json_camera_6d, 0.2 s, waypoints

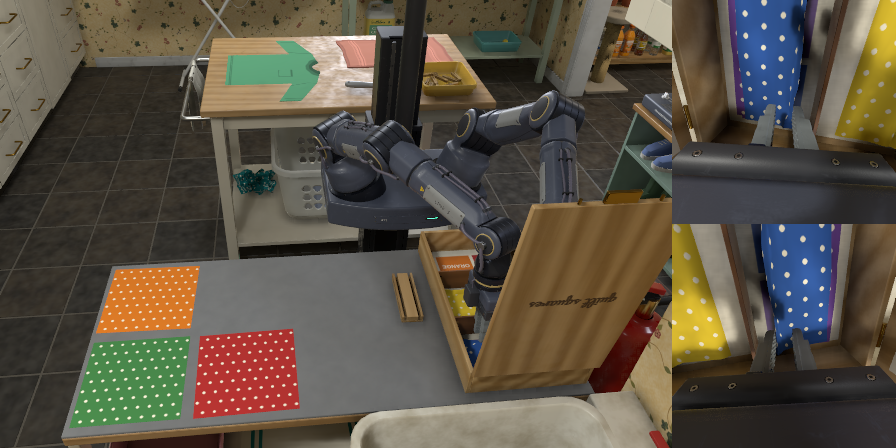R 302 223 1166, 0 88 48, 11 47 -87, 20. L 425 217 1177, -1 88 48, -11 -48 87, 20. Base. Camera 946, 2 -78 -62
{"right": {"position": [0.302, 0.223, 1.166], "rotation": [0.993, -0.051, 0.102, 0.114, 0.474, -0.873], "gripper": 0.020}, "left": {"position": [0.425, 0.217, 1.177], "rotation": [-0.994, 0.049, -0.102, -0.113, -0.476, 0.872], "gripper": 0.020}, "base": [0.000, 0.000, 0.000]}

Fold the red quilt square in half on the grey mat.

{"right": {"position": [0.302, 0.217, 1.162], "rotation": [0.994, -0.051, 0.101, 0.113, 0.474, -0.873], "gripper": 0.020}, "left": {"position": [0.425, 0.210, 1.173], "rotation": [-0.994, 0.050, -0.101, -0.112, -0.477, 0.872], "gripper": 0.020}, "base": [0.000, 0.000, 0.000]}
